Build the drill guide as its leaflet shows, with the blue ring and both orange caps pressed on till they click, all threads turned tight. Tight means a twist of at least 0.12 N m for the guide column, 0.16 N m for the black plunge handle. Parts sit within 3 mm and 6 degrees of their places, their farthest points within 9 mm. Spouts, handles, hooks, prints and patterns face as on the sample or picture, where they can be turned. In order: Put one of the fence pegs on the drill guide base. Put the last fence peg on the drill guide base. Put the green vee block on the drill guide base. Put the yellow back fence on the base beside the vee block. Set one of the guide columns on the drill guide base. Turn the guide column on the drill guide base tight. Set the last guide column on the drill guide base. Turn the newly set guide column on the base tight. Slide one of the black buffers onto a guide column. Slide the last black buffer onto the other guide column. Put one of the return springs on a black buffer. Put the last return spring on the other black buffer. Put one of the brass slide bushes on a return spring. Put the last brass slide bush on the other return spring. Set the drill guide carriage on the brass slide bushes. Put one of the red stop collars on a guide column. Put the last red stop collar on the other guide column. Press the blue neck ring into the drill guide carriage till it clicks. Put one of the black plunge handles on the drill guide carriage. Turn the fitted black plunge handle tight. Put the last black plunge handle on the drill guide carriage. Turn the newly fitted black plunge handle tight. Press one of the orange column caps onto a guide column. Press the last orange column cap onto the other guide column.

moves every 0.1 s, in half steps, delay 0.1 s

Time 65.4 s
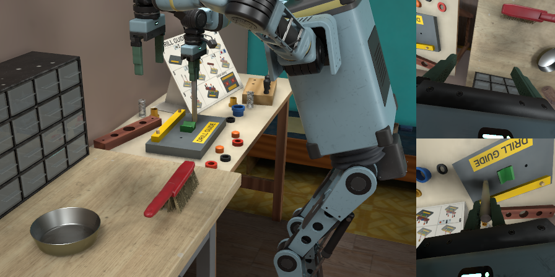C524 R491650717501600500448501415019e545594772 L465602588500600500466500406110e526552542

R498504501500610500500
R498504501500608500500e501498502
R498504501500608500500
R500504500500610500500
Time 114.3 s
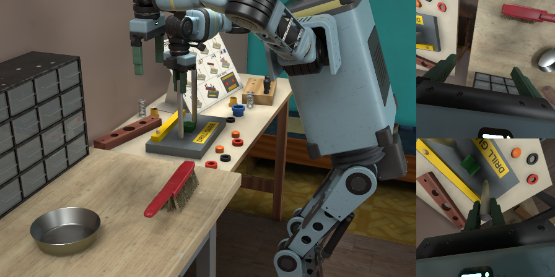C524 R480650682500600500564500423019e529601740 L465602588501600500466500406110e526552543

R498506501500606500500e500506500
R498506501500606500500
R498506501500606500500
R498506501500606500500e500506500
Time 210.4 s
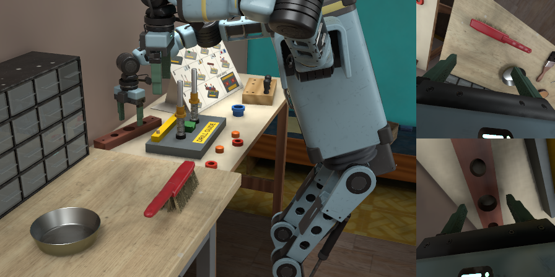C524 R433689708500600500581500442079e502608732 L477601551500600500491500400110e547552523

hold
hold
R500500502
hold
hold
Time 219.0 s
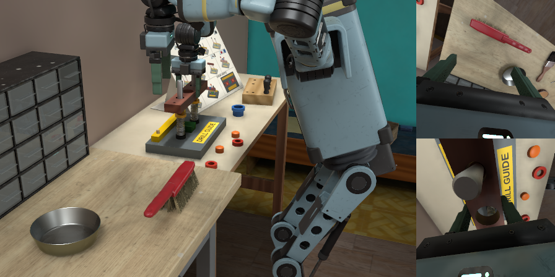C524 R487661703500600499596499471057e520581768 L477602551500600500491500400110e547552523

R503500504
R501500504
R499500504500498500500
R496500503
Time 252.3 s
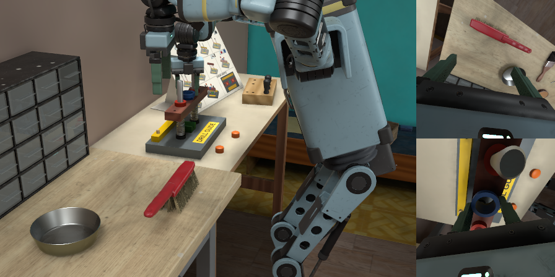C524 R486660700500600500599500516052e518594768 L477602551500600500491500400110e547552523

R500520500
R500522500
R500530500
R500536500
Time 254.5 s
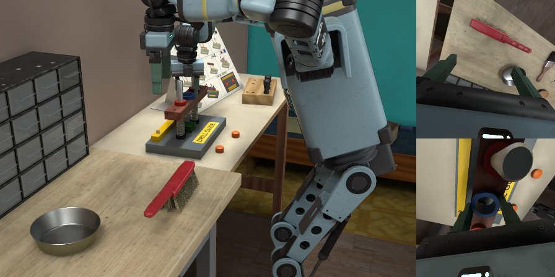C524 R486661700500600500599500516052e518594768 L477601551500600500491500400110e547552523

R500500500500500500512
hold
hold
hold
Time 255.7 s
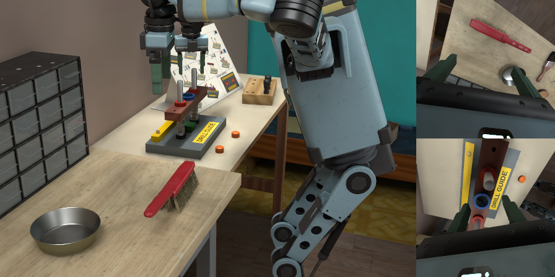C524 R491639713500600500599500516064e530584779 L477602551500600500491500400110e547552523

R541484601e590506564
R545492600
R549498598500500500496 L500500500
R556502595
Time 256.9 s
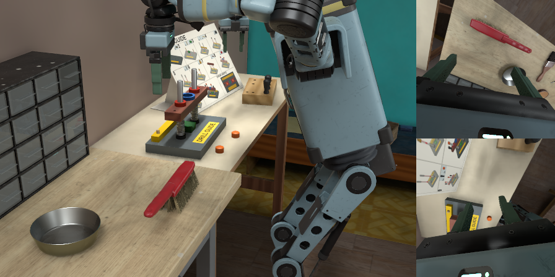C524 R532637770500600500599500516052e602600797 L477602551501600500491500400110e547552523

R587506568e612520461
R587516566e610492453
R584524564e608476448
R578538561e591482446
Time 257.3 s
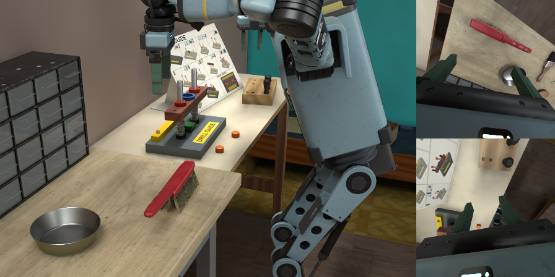C524 R549639783500600500599500516052e621602790 L477602551500600500491500400110e547552523

R573554558e577496446
R560576548e558508455
R544588536e538512468
R528586522e518508483
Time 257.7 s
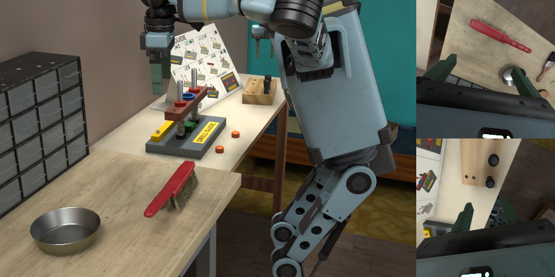C524 R563652794500600500599500516052e637600779 L477601551500600500491500400110e547552523

R514574510e507508493
R505542503
R500514500
hold
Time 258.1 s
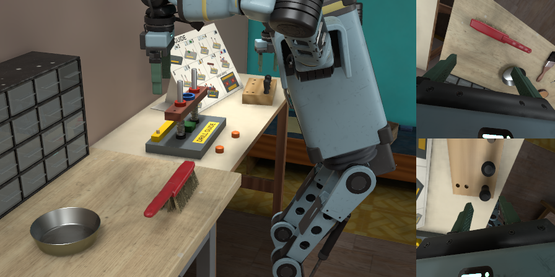C524 R566665796500600500599500516052e640602776 L477601551500600500491500400110e547552523

hold
hold
hold
R498520498
R497540496
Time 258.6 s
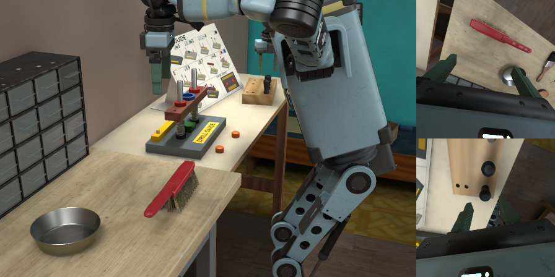C524 R566666796500600500599500516052e639602777 L477601551500600500491500400110e547552523

R498552498e493510505
R500552500e491512505
R500544500e493508505
R500534500e493504505
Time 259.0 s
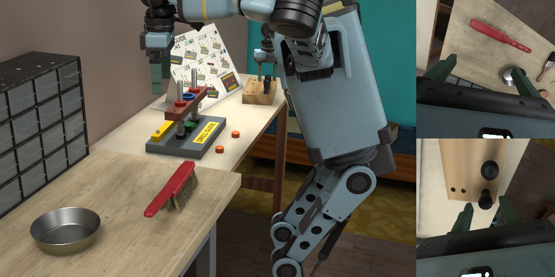C524 R566677795500600500599500516052e638604778 L477601551500600500491500400110e547552523

R500520500e494506503
hold
R500500500
R500500500500500500494
hold
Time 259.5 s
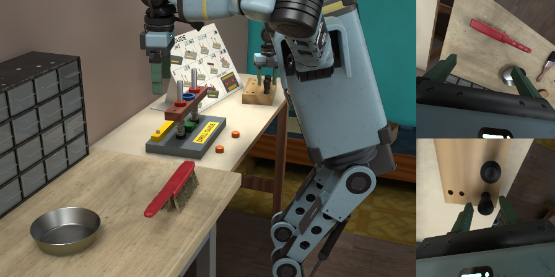C524 R566680795500600500599500516052e637604778 L477601551500600500491500400110e547552523

R500500500
R500500500500500500494
hold
R500500500500500500494
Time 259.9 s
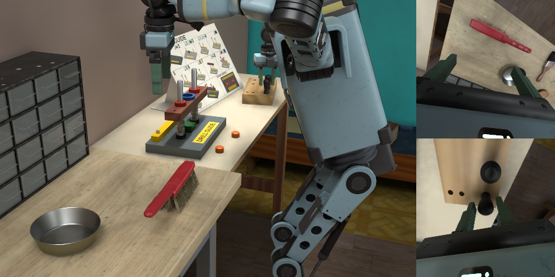C524 R566680795500600500599500516040e637604778 L477602551500600500491500400110e547552523

hold
R500500500500500500494
hold
R500500500500500500494
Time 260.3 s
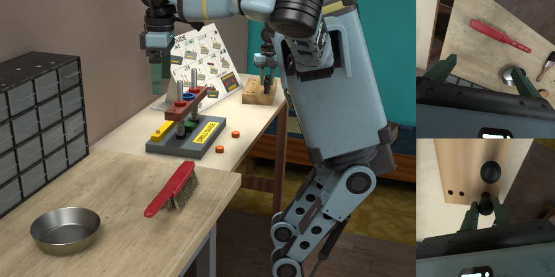C524 R566680795500600500599500516029e637604778 L477601551500600500491500400110e547552523

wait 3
R500500500500500500494
hold
hold
R495476497500496500500
R487452492500488500500
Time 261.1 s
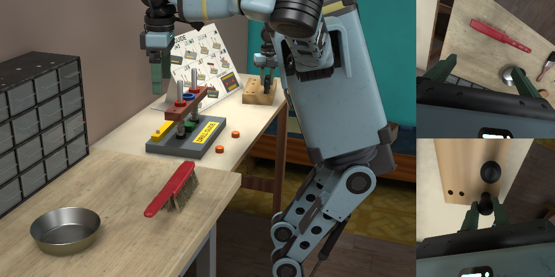C524 R566680795500600500599500516027e637604778 L477601551500600500491500400110e547552523

R458444478500468500500e479492519
R429448460500448500500e453498537
R412458452500440500500e429496551
R408466449500438500500e417490555
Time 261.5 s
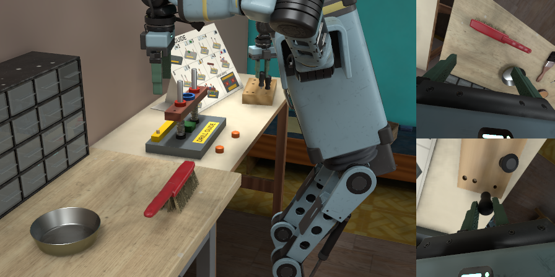C524 R555668789500600500590500543027e628602785 L477602551500600500491500400110e547552523

R405470447500436500500e403492553
R407474447500436500500
R407474445500438500500
R409472443500438502500
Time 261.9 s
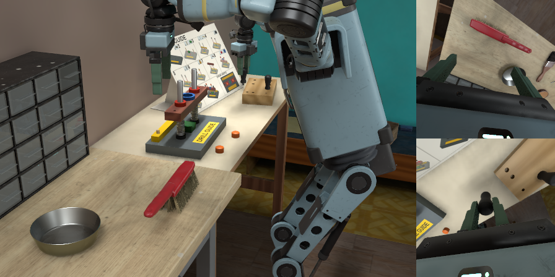C524 R535662778500600500560500580027e606600795 L477602551501600500491500400110e547552523

R412472438500438500500
R415470434500438500500
R421468429500438500500
R428468426500438502500
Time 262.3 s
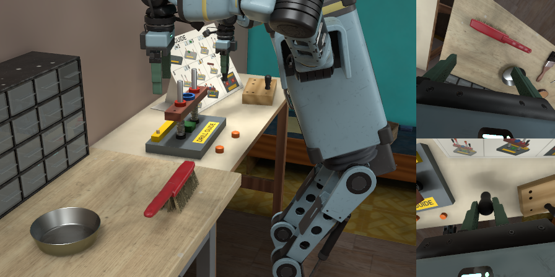C524 R518657766501600500524500597027e587598799 L477601551500600500491500400110e547552523

R435466419500438502500e395476489
R445464413500438500500e396470481
R450464408500438500500
R458470407498438500500
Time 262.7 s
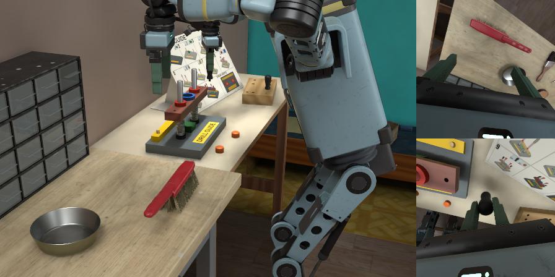C524 R504649749500600501477499597027e564593796 L477601551500600500491500400110e547552523

R464486418498444500500
R472504435500456500500
R485508464500474500500
hold
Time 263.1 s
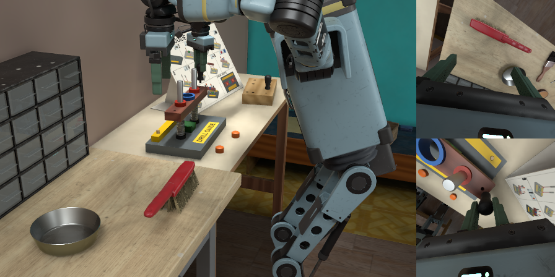C524 R496646732500600500440500580027e546590790 L477602551500600500491500400110e547552523

R500500500
hold
R500502500500500500490
R498508500500500498500
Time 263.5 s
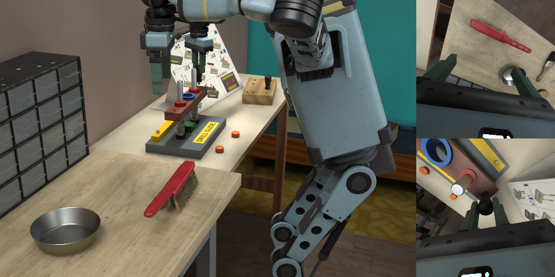C524 R495647730500600500437500577027e544590789 L477601551500600500491500400110e547552523

R498514502499500496500
R498514502
R500514502
R500514500
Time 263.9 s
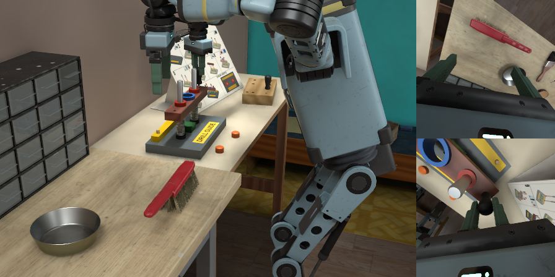C524 R495649731502600500436501577027e544591789 L477601551500600500491500400110e547552523

R500516500
R500510500
hold
hold
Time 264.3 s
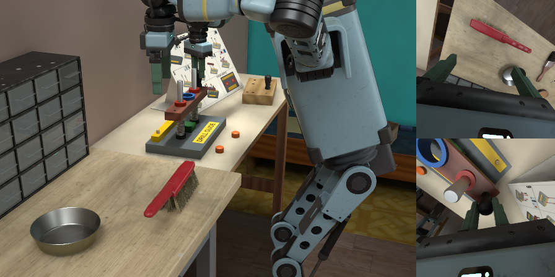C524 R495651730502600500436501577027e544592789 L477601551500600500491500400110e547552523

R500504500500530500500e502496502
R500504500500562500500
R500504502500586500500
R498504502500598500500e505498503
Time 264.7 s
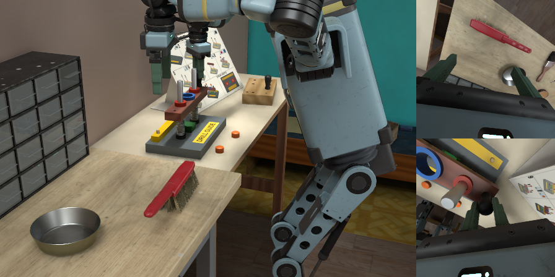C524 R495651730502600500462501592027e544591789 L477602551500600500491500400110e547552523

R498504502500604500500
R500504502500606500500
R500504502500606500500e502498500
R500504502500606500500
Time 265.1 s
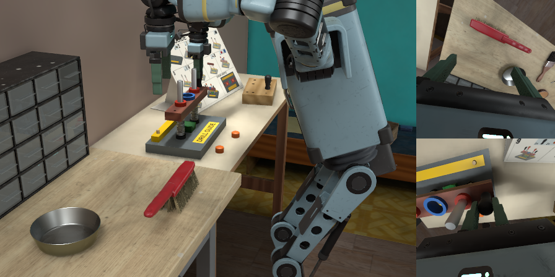C524 R495652731501600499545501589027e545591789 L477601551500600500491500400110e547552523

R500504502500606500500
R500504502500606500500
R500504502500606500500e502498502
R500504502500606500500
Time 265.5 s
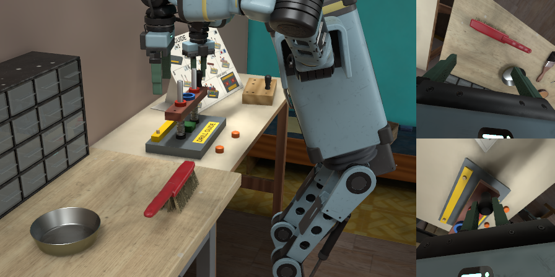C524 R495652731500600499591500541027e545591789 L477602551500600500491500400110e547552523

R500504500500606500500
R500504500500606500500e500498500
R500504500500606500500
R500504500500606500500
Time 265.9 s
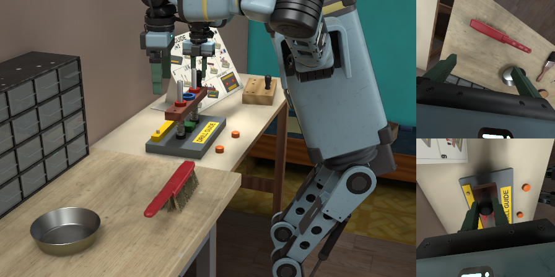C524 R495652731500600500594500465027e545591789 L477601551500600500491500400110e547552523

R500504500500606500500e500498500
R500504500500606500500
R500504500500606500500
R500504500500606500500e498498498
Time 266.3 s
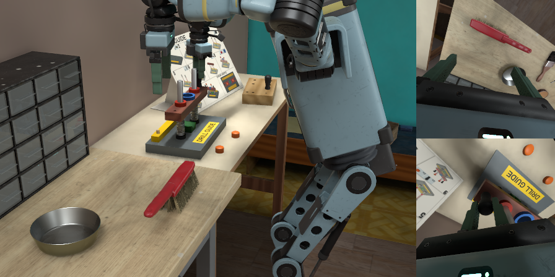C524 R495652731500600500534501406027e544590789 L477602551500600500491500400110e547552523

R500504500500606500500
R500504500500606500500
R500504500500606500500
R500504500500606500500e495498497
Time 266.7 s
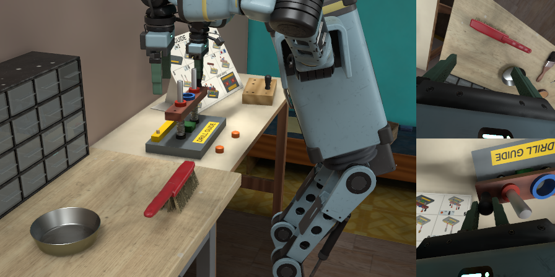C524 R495652731500600501458501409027e544590789 L477602551500600500491500400110e547552523

R500504500500604500500
R500504500500604500500
R500504500500606498500e498498498
R500504500500606498500
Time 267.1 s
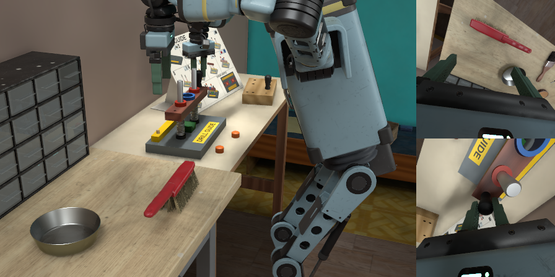C524 R495652730501600501410501455027e544590789 L477601551500600500491500400110e547552523

R500504500500606500500
R500504500500600500500e500498500
R500504500500580500500
R500504500500554500500
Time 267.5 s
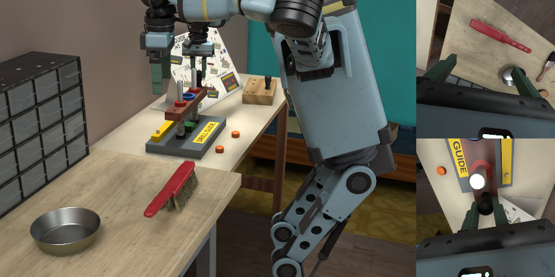C524 R495652730501600501406501533027e544589788 L477602551500600500491500400110e547552523

R500504500500528500500
hold
hold
R500504502500500498510
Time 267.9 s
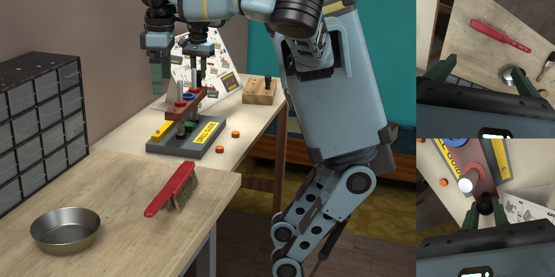C524 R495652730501600501410501544027e544589789 L477601551500600500491500400110e547552523

hold
R500504500500500500500
hold
R500500500500498500500
